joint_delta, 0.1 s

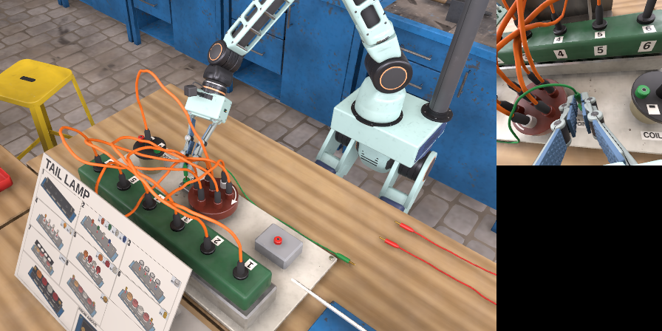R joints 46 27 6 113 73 35 -117, 560 -237 91, 69 18 -70, 26 -97 0, 10. Torso joints 302. Base. Camera 1143 438 905, -57 -47 -68, -65 76 2

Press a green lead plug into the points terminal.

R505510505502516498479490 B500500500
